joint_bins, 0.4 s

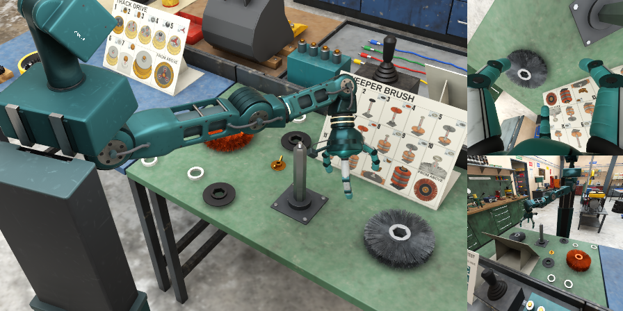R joints 41 73 17 -40 -108 -51, 457 -450 200, -1 -21 -98, 99 14 -4, 124, tips 0 -71 153, 61 35 153, -61 35 153. Torso joints 715. Base. Camera -597 -607 1217, 68 32 -66, 36 -93 -7

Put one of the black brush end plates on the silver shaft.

78 126 128 77 140 141 170 128 135 128 120 123 128 136 123 128 124 128 128 128
